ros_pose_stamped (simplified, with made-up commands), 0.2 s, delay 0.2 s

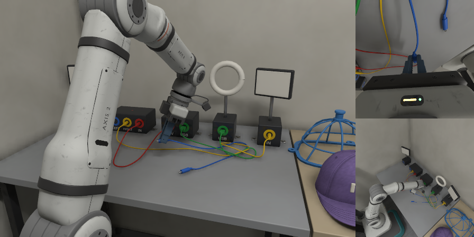R 516 48 82, -23 33 -91, -82 -58 0, 11. Base. Camera -197 -316 417, 87 38 -32, 40 -92 -2
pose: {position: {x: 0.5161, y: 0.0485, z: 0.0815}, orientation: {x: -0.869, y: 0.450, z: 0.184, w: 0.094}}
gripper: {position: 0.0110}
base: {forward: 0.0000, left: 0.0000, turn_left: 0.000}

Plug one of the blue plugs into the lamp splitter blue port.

pose: {position: {x: 0.5379, y: 0.1269, z: 0.0829}, orientation: {x: -0.714, y: 0.670, z: 0.150, w: 0.140}}
gripper: {position: 0.0000}
